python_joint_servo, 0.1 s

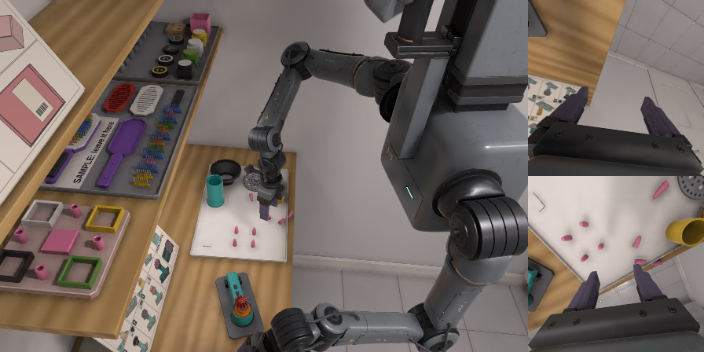R joints 73 58 -110 115 -61 -22 -4, 340 -286 117, 0 0 -100, -55 -84 0, 61. L joints -5 0 5 119 9 -86 -14, 479 301 204, 48 6 -88, -2 100 6, 94. Torso joints 725. Base. Camera 514 698 1175, -11 -73 -67, -99 12 4
right.servo_j([1.267, 1.004, -1.920, 2.004, -1.070, -0.390, -0.064])
right.gripper.move(0.061)
left.servo_j([-0.090, 0.003, 0.082, 2.084, 0.158, -1.495, -0.238])
left.gripper.move(0.094)
torso.move(0.725)
base.move(0.000, 0.000, 0.000)

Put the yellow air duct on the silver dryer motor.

right.servo_j([1.239, 1.163, -1.928, 2.019, -1.008, -0.388, -0.156])
left.servo_j([-0.091, 0.006, 0.080, 2.085, 0.159, -1.495, -0.236])
